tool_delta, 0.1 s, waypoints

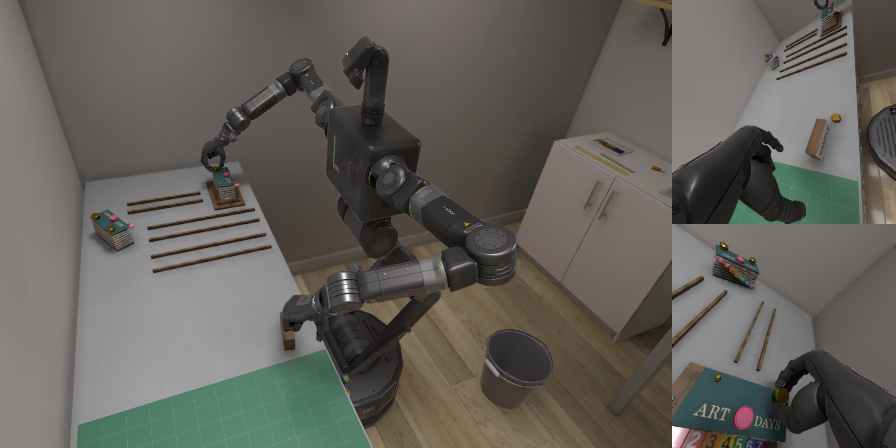R -420 892 1498, 1 100 0, -99 1 -14, 19, tips 15 30 124, 24 62 125, 7 65 125, -10 43 56, -22 42 51. L -28 844 684, 0 100 0, 89 0 -46, 52, tips 15 -1 124, 15 -93 125, 6 -44 74, -9 -40 66, -21 -39 60. Base. Camera 1811, 4 61 80, 100 -6 0

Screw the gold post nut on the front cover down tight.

R500501500500500562486t502510498i499495498m499493498r499500500l500500500 L500500500500501502501t500500500i500500500m500500500r500500500l500500500 B500500500
